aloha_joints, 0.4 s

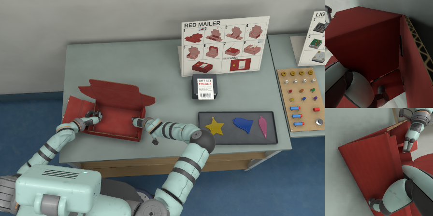R joints 84 42 -115 94 11 -14 45, 497 -66 23, 47 -3 -88, -2 100 -5, 18, tips 12 27 103, 18 59 105, 3 57 105. L joints 7 26 -22 105 41 -31 -74, 500 161 45, 88 12 -47, -13 99 1, 0, tips 15 -30 91, 16 -41 91, 5 -38 52. Torso joints 254. Base. Camera 66 -250 1395, 35 7 -93, 20 -98 1
[0.126, 0.461, -0.390, 1.833, 0.712, -0.542, -1.288, 0.00, 0.015, -0.030, 0.091, 0.016, -0.041, 0.091, 0.005, -0.038, 0.052, 1.472, 0.725, -1.999, 1.645, 0.198, -0.249, 0.783, 0.23, 0.012, 0.027, 0.103, 0.018, 0.059, 0.105, 0.003, 0.057, 0.105, 0.254, 0.000, 0.000, 0.000]

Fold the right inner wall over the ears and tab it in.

[0.125, 0.462, -0.391, 1.831, 0.709, -0.534, -1.293, 0.01, 0.018, -0.053, 0.074, 0.022, -0.020, 0.069, 0.005, -0.037, 0.052, 1.427, 0.756, -1.952, 1.633, 0.140, -0.178, 0.754, 0.01, 0.017, 0.047, 0.096, 0.017, 0.041, 0.100, 0.004, 0.047, 0.102, 0.254, 0.000, 0.000, 0.000]
